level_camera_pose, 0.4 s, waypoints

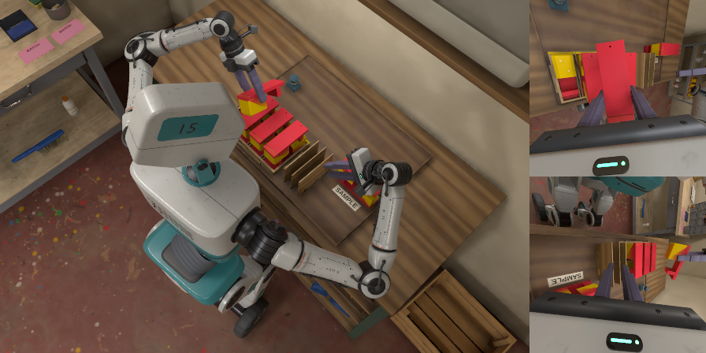R 181 1243 627, -56 72 41, -36 -66 66, 20. L -48 1210 879, 35 86 -38, 65 -51 -56, 55. Base. Camera 1458, -1 90 44, 100 2 0
R545811407444572541464434566020 L488802470535586462565449444055 B500500500

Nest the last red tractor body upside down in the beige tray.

R552814404459586530450452572020 L477807478528595488567472431045
